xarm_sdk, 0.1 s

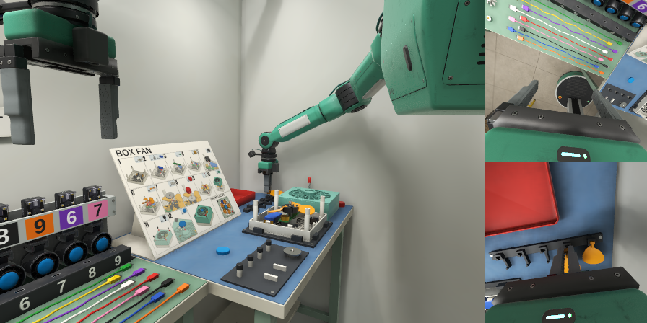R 491 -713 54, 0 0 -100, -21 -98 0, 8. L 529 228 322, 0 0 -100, 0 -100 0, 110. Base. Camera 228 511 336, 29 -95 -13, -96 -30 1
right.set_servo_cartesian([491.0, -713.3, 53.9, 179.9, -0.3, -12.3])
right.set_gripper_position(65)
left.set_servo_cartesian([529.4, 227.7, 322.1, -179.9, 0.1, 0.0])
left.set_gripper_position(850)
base.move(0.0, 0.0, 0.0)

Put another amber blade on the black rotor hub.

right.set_servo_cartesian([481.7, -693.5, 89.9, 180.0, 0.0, -16.0])
right.set_gripper_position(3)
left.set_servo_cartesian([529.3, 227.9, 322.1, -180.0, 0.2, 0.0])
